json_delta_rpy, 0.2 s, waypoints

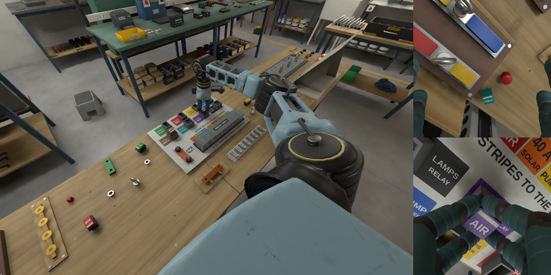R 540 -466 934, 2 0 -100, -68 74 -1, 0, tips 19 -7 129, 19 6 129, -19 9 129, -19 -9 130. L 335 398 1083, 0 0 -100, 68 -73 0, 112, tips 19 66 131, 19 -66 131, -19 -66 131, -19 66 131. Base. Head -45 51. Camera 105 -53 1446, 45 -44 -78, -70 -71 0

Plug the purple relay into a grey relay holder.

{"right": {"position": {"x": 0.6, "y": 0.5, "z": 6.6}, "rotation": {"roll": -0.1, "pitch": 0.0, "yaw": 0.0}, "thumb": {"thumb_x": 0.0, "thumb_y": 2.0, "thumb_z": -1.0}, "index": {"index_x": 0.0, "index_y": -3.5, "index_z": -1.5}, "middle": {"middle_x": 0.0, "middle_y": -3.0, "middle_z": -1.5}, "ring": {"ring_x": 0.0, "ring_y": 3.5, "ring_z": -1.5}}, "left": {"position": {"x": 0.8, "y": -0.2, "z": -0.2}, "ring": {"ring_x": 0.0, "ring_y": 0.1, "ring_z": 0.0}}}
